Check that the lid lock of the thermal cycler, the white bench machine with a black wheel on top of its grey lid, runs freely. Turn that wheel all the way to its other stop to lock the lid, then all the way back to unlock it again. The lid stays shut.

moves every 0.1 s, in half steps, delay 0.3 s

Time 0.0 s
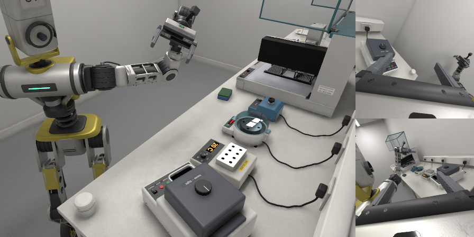C535 R373573388592507539538511408110e291628393 L495572442476529407409461511110e488621518

hold
L503504488503498500500
L509510466510494500500
L514520439517488500500
L519530418523484500500
L521538409526480501500
L522542406527480500500e529464455
L521546409526480498500e529468443
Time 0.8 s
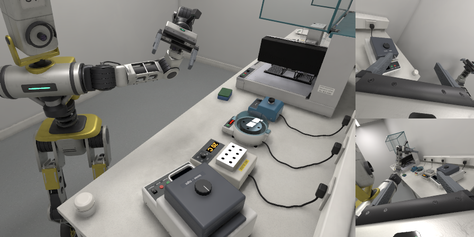C535 R373573388592507539538511408110e291628393 L497575433482538409408460502110e490617517

L521550409526478498489e529476438
L519554413526476498500
L519556416526476498482
L520558420524474499500
L521562424525474496487
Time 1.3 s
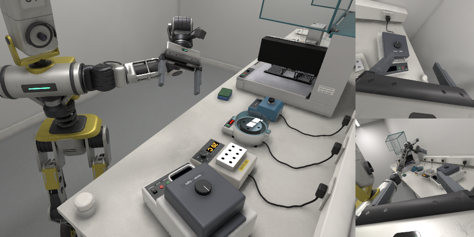C535 R373573388592507539538511408110e291628393 L503588407499560420410464474099e497607503

L520564430525474496500
L521564434525474496497
L522566443524474495500
L523566450524474495500
L521558462521476494500
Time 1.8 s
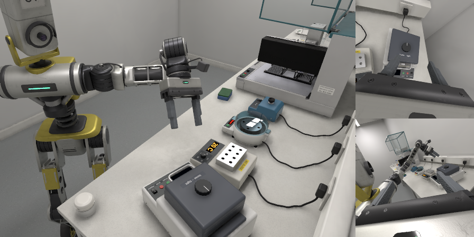C535 R373573388592507539538511408110e291628393 L509605386518577439420476446068e503606479

L517548472516480495500e493504455
L514536482509488496500e496502475
L510524487503496498500e498502491
L507516492
L502508496
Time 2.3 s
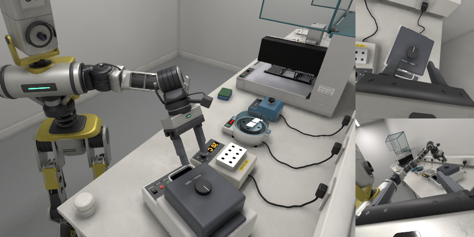C535 R373573388592507539538511408110e291628393 L514621375532586460433491427068e501609460

hold
L500500500
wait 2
L507510492508500507500
L515520486516500515500
L515528484523500520500
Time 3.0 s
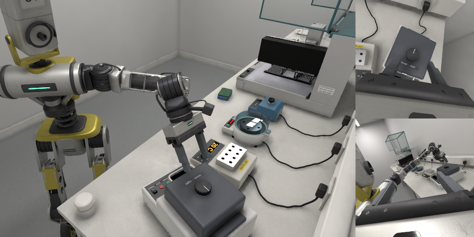C535 R373573388592507539538511408110e291628393 L515624373533586461433492426068e501610458

L514528485526500521500
L512528489527500522500
L508530491527500522500
L505532496526500521500
L503534500524500519500
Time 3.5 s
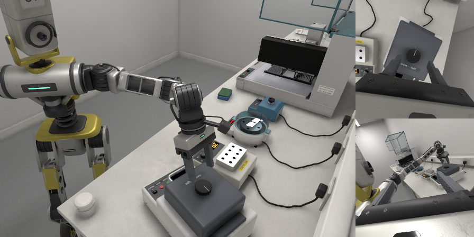C535 R373573388592507539538511408110e291628393 L519630370518596478434495425068e498609447

L503536500516498511500
L502536499
L503530500500500500500
L501518502
L499508498
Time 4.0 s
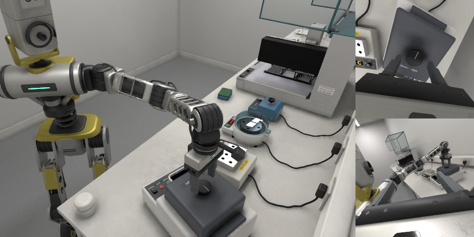C535 R373573388592507539538511408110e291628393 L520639369502600498435500424068e489606432

hold
hold
hold
L501500502500500500460
L501500502500500500460
L500500500500500500460
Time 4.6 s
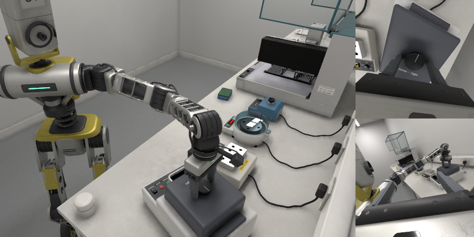C535 R373573388592507539538511408110e291628393 L520643369502600498435500424068e490608433

L500500500500500500490
L500500500500514500490
L500500500500536500490
L500500500502564499500
L500500500502588496500
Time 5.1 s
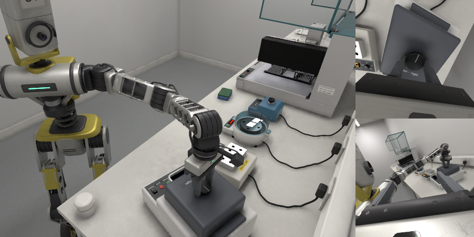C535 R373573388592507539538511408110e291628393 L520643369502600498434500425047e490608433

L500500500502600496500
L500500500504606495500
L499500498502606493500
L499500498502606493500
L499500498502608493500
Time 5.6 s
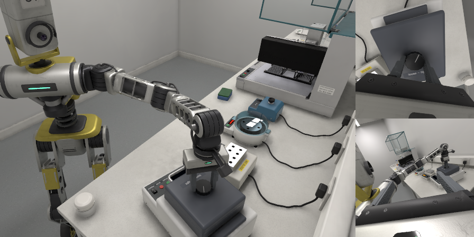C535 R373573388592507539538511408110e291628393 L520643369500600497401500489047e491608434

L499498498501608492500
L499498498500606493500
L497498500499606496500
L497498500499598496500
L497498500499582496500
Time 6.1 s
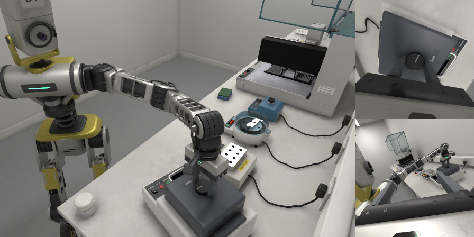C535 R373573388592507539538511408110e291628393 L520643369501600498439502579047e490606433

L497498500500562497500
L497498500499542498500
L497498500500528500500
L497498500500518500500
L497498500500510500500
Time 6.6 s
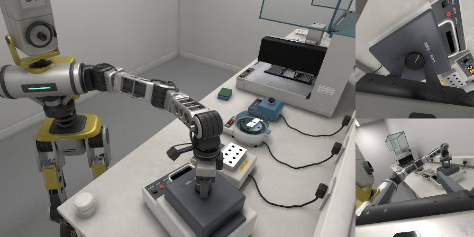C535 R373573388592507539538511408110e291628393 L520643369502600498510502599047e490606434

hold
hold
L498498501497480500500
L498498501497452500500
L497498500497422502500
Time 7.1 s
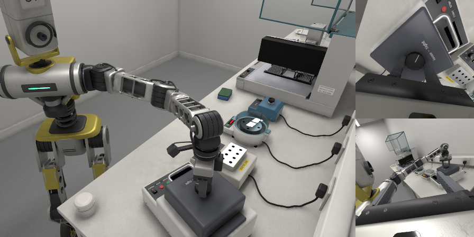C535 R373573388592507539538511408110e291628393 L520643369502600498519502598047e490606434

L497498500495400504500
L497498500495392504500
L497498500494392502500
L497498500494392502500
L497498500494390502500
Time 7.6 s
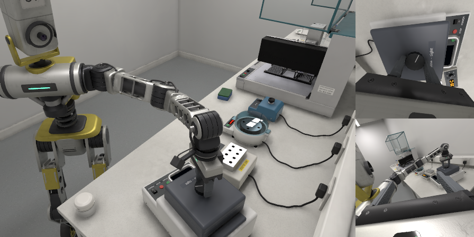C535 R373573388592507539538511408110e291628393 L520643369502600499458502591047e490606433

L499498498494390502500
L499498498496390501500
L499498498496392501500
L499498498497396502500
L499498498497410502500
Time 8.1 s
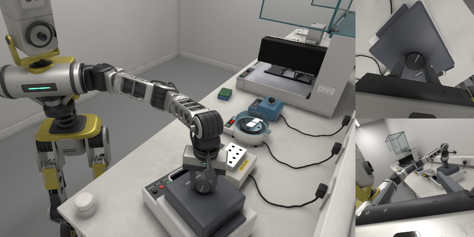C535 R373573388592507539538511408110e291628393 L520643369502600498401502511047e490607433

L499498498497428502500
L500498500497448502500
L500498500497464502500
L500498500498478504500
L500498500498488504521
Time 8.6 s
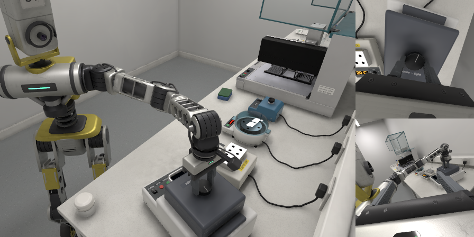C535 R373573388592507539538511408110e291628393 L520643369503600498425501434047e490608434

hold
L500500500498496501500
L500502500500498500500
hold
hold
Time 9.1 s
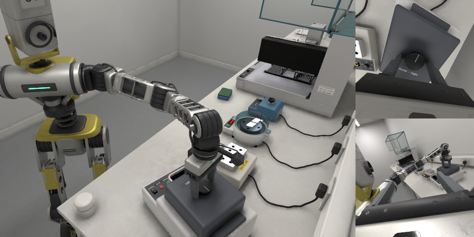C535 R373573388592507539538511408110e291628393 L520642369502600497436499423068e490608433

hold
L498482501500500500509
L498460501498500497523
L496442505487500490500
L494434509478500481515
L489432516474500479500
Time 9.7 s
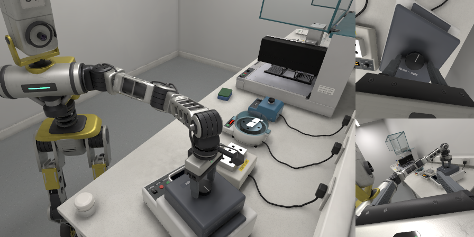C535 R373573388592507539538511408110e291628393 L520641369502600497436499423069e490607433

L482434519474500479504
L473438528474500479500
L469442536476500478500
L471456535481500482500
L476470525486502488500
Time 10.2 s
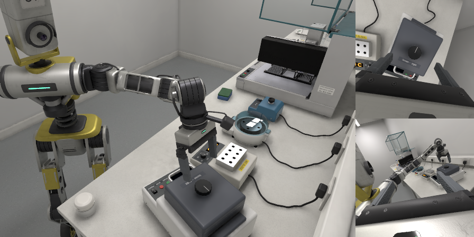C535 R373573388592507539538511408110e291628393 L517624372518596479436495423110e497606446

L487486512
L495496504
L500500500500500500500
L500500500
hold
